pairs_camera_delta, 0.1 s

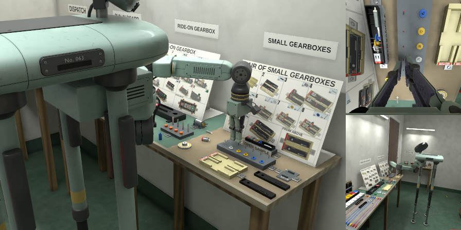R 240 79 1343, 1 93 37, -77 25 -59, 8. Base. Camera 628, -1 -93 -37

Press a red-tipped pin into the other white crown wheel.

position x=+0 y=+6 z=+3 rotation rx=+0.0 ry=+0.1 rz=-0.1 grip=+1 | base forward=+0 left=+0 turn_left=+0.0
